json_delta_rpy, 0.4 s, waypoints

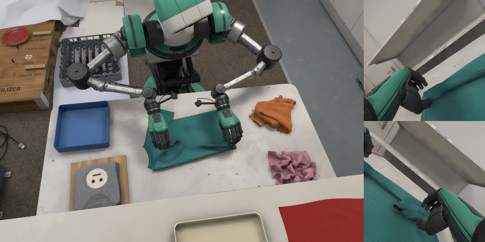R 626 -175 41, 51 2 -86, 86 3 51, 32, tips 15 23 124, 21 70 125, 4 69 125, -13 69 122, -27 70 110. L 678 92 37, 58 2 -81, -81 -2 -58, 32, tips 15 -23 125, 21 -70 126, 4 -70 125, -13 -69 121, -28 -71 109. Base. Camera 1168 -263 1093, -51 15 -85, 25 97 2

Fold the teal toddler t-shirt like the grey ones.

{"right": {"position": {"x": -12.3, "y": 0.1, "z": 2.8}, "rotation": {"roll": -0.3, "pitch": 3.3, "yaw": 0.0}, "grip": 0.32, "thumb": {"thumb_x": 0.2, "thumb_y": 0.4, "thumb_z": -0.1}, "index": {"index_x": -0.1, "index_y": 0.5, "index_z": 0.4}, "middle": {"middle_x": -0.1, "middle_y": 0.7, "middle_z": 0.0}, "ring": {"ring_x": 0.0, "ring_y": 0.2, "ring_z": -0.1}, "little": {"little_x": 0.2, "little_y": 2.0, "little_z": -0.1}}, "left": {"position": {"x": -11.8, "y": -0.4, "z": 2.7}, "rotation": {"roll": -0.2, "pitch": 3.3, "yaw": -0.1}, "grip": 0.32, "thumb": {"thumb_x": 0.2, "thumb_y": -0.5, "thumb_z": -0.1}, "index": {"index_x": 0.2, "index_y": -0.2, "index_z": -0.2}, "middle": {"middle_x": -0.1, "middle_y": -0.6, "middle_z": 0.0}, "ring": {"ring_x": 0.0, "ring_y": -0.4, "ring_z": -0.1}, "little": {"little_x": 0.0, "little_y": -1.0, "little_z": 0.1}}, "base": {"forward": 0.0, "left": -0.1, "turn_left": 0.0}}
